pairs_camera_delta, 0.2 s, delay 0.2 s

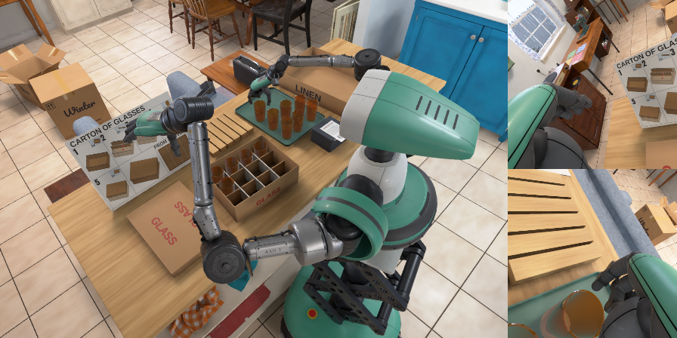R 26 -302 1492, 6 66 75, -98 -9 16, 43, tips 15 7 125, 15 87 126, 7 44 74, -10 40 66, -22 39 60. L -248 -67 840, -20 56 80, 90 42 -7, 96, tips 15 12 123, 21 -106 124, 4 -106 125, -13 -107 122, -28 -104 102. Base. Camera 1029, -5 -66 -75

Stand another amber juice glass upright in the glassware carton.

R: position x=+0 y=+7 z=+9 rotation rx=+0.1 ry=-0.1 rz=+0.1 grip=-8 thumb thumb_x=+0 thumb_y=+5 thumb_z=+0 index index_x=+0 index_y=-6 index_z=+0 middle middle_x=+0 middle_y=+0 middle_z=+0 ring ring_x=+0 ring_y=+0 ring_z=-1 little little_x=+0 little_y=+0 little_z=+0 | L: position x=+1 y=+0 z=+0 thumb thumb_x=+0 thumb_y=+0 thumb_z=+0 | base forward=+0 left=+0 turn_left=+0.0
